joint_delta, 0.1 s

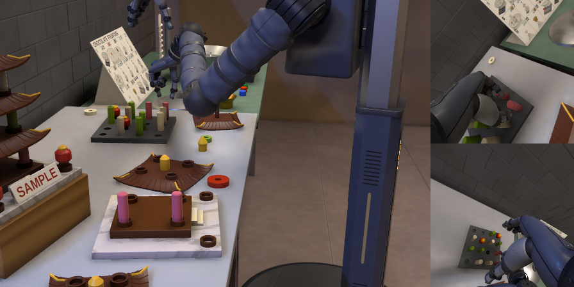R joints 103 4 -83 95 -113 97 -92, 500 96 337, 0 0 -100, 100 0 0, 96, tips 15 -12 123, 21 106 124, 4 106 125, -13 107 122, -28 104 102. L joints 42 0 -54 92 7 -92 49, 543 -69 99, 0 0 -100, -99 12 0, 19, tips 15 -23 125, 15 -71 126, 6 -44 74, -10 -40 66, -22 -39 60. Torso joints 673. Base. Camera -231 1452 540, 35 -87 -34, -93 -37 0

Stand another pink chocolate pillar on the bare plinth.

L498501500499499505500499t500501500i500500500m500500500r500500500l500500500 B500500500
